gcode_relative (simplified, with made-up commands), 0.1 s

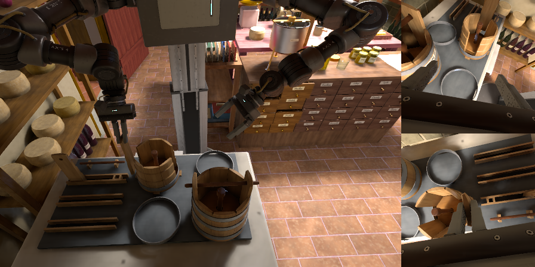R 412 -286 236, 48 -2 -88, -6 -100 -1, 12. L 416 75 255, 11 -76 -64, -99 -14 0, 110. Base. Camera 973 -92 774, -71 10 -70, 16 99 -1

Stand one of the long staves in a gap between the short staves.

T1 G91 G1 X-0.4 Y0.4 Z0.3 A0.0 B0.0 C0.0 S0.4
